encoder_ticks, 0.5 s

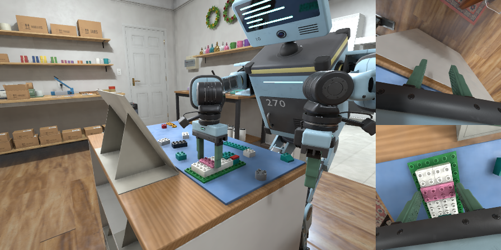R joints 115 -2 -81 51 -102 92 53, 623 10 48, 0 0 -100, -2 -100 0, 69. L joints 127 50 -98 100 -88 84 -27, 538 271 68, 1 0 -100, 97 23 1, 45. Torso joints 318. Base. Camera 1013 414 304, -59 -77 -24, -79 61 -2
3357,2029,1130,2627,884,3096,2649,69,3496,2613,929,3182,1044,3006,1740,45,318,0,0,2048

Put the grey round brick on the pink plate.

3366,2175,1147,2842,915,3142,2607,46,3492,2548,939,3175,1047,3015,1798,45,318,0,0,2048
